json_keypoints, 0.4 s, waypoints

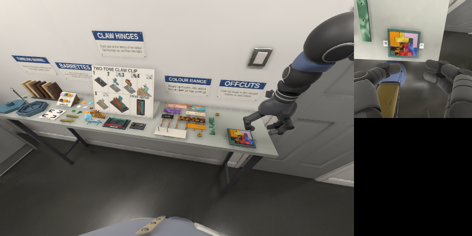R 530 -308 138, 7 -7 -99, -1 -100 7, 53, tips 0 -38 162, 15 36 163, -15 37 163. Base. Camera 136 6 542, 71 11 -69, 15 -99 0
{"arm": {"points": [521.6, -299.3, 257.4, 530.7, -272.0, 135.4, 529.6, -344.3, 140.7], "thumb": [0.0, -38.4, 161.8], "index": [15.2, 36.4, 163.0], "middle": [-15.2, 36.7, 162.9]}, "base": [0.0, 0.0, 0.000]}

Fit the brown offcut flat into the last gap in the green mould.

{"done": true}
